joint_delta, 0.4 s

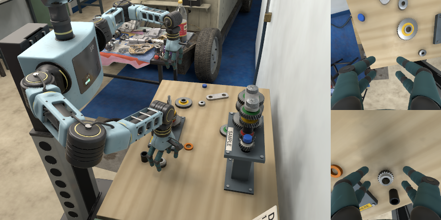R joints 85 44 -105 111 -100 75 12, 421 -145 44, -1 -1 -100, -54 -84 1, 72, tips 19 -44 131, 19 44 131, -19 44 131, -19 -44 131. L joints 101 92 -100 122 -90 92 -75, 372 384 164, 0 0 -100, -26 -97 0, 43, tips 18 30 131, 19 -30 131, -19 -30 131, -19 30 131. Torso joints 730. Base. Camera 605 -865 828, -18 78 -60, 98 19 -5

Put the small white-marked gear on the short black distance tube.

R500501500501500500501500t500500499i500500500m500500500r500500499 L500501500501500500500501t500500500i500500500m500500500r500500500 B500500500
